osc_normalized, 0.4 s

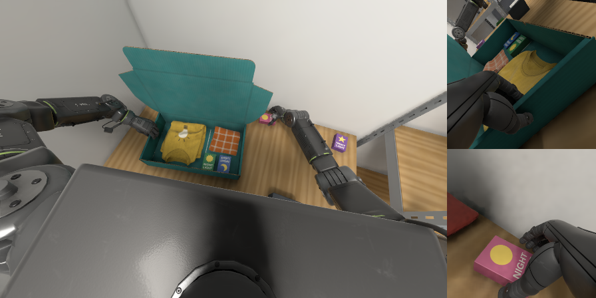R 626 -148 829, 6 35 -94, 100 -3 6, 71, tips 12 -2 104, 18 81 106, 3 81 105, -11 82 102, -23 82 89. L 388 408 865, 0 -4 -100, 4 100 -4, 5, tips 13 -32 104, 18 -49 105, 4 -49 104, -11 -49 102, -23 -48 92. Base. Camera 113 12 1490, 40 7 -91, 18 -98 0

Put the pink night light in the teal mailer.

[0.001, -0.001, -0.031, 0.000, 0.000, 0.000, -0.72, 0.000, 0.009, 0.000, 0.000, -0.006, 0.000, 0.000, -0.007, 0.000, 0.000, 0.000, 0.000, 0.000, -0.007, 0.002, 0.000, 0.000, 0.000, 0.000, 0.000, 0.000, 1.00, 0.000, 0.000, 0.000, 0.000, 0.000, 0.000, 0.000, 0.000, 0.000, 0.000, 0.000, 0.000, 0.000, 0.000, 0.000, 0.000, 0.000, 0.000]
